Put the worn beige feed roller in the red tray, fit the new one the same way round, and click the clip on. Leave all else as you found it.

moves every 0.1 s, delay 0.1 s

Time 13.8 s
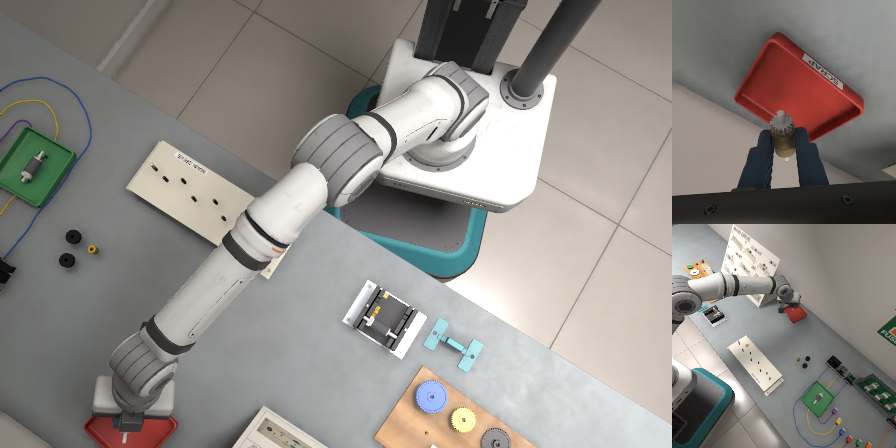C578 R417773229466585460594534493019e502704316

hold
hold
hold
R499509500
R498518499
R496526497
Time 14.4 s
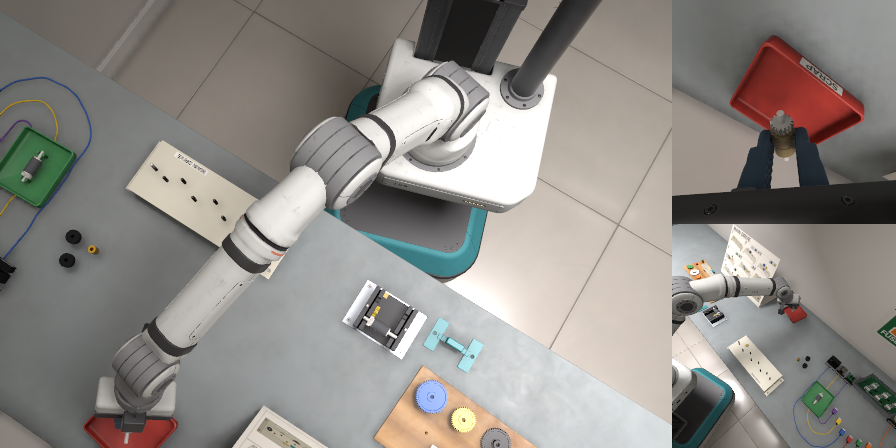C578 R417776229466585460594534493019e501704316

R496525497
R498519499
R500512500500500500510
R500506500500500500505
hold
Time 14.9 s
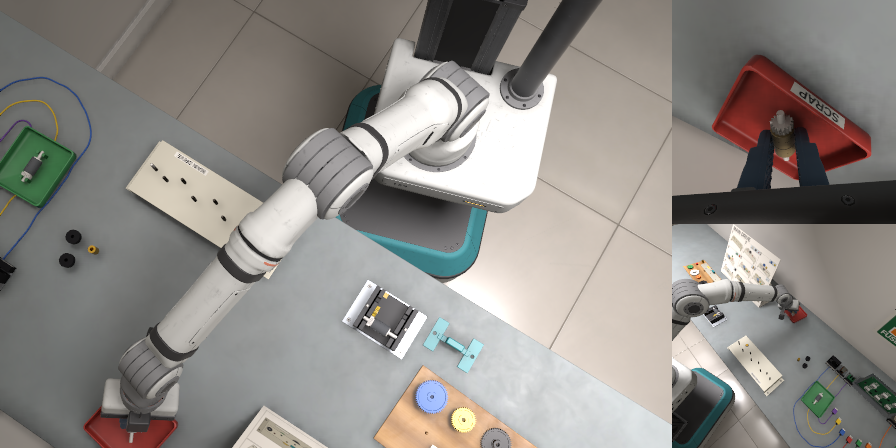C578 R416786228466585460594534493020e499708313

hold
hold
hold
hold
hold
R502491502
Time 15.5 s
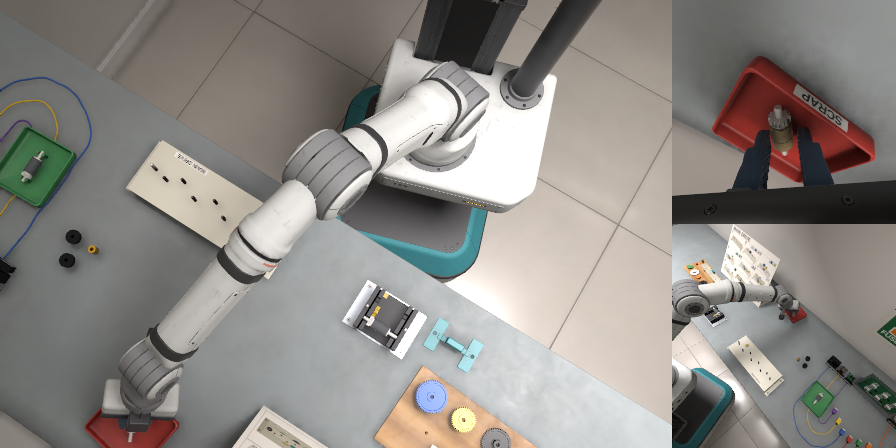C578 R416786228466585460594534493024e498708313

R503483503500500500503
R502474505499500501500
R498472508498501501500
R489473525498503502500
R481478544499506503500
